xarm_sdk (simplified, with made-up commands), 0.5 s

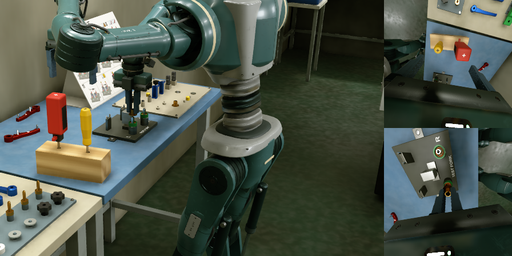R 334 42 88, 0 0 -100, -98 -18 0, 14. L 311 330 274, 0 0 -100, 98 18 0, 110. Base. Camera -678 1374 734, 47 -79 -39, -85 -53 4
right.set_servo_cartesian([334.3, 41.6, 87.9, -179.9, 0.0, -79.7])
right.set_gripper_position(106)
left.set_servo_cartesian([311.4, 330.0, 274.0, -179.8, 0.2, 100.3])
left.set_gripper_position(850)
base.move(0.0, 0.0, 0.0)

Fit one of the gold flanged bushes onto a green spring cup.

right.set_servo_cartesian([334.6, 42.7, 83.3, -179.9, 0.0, -79.7])
right.set_gripper_position(0)
left.set_servo_cartesian([311.3, 330.1, 273.9, -179.8, 0.2, 100.3])
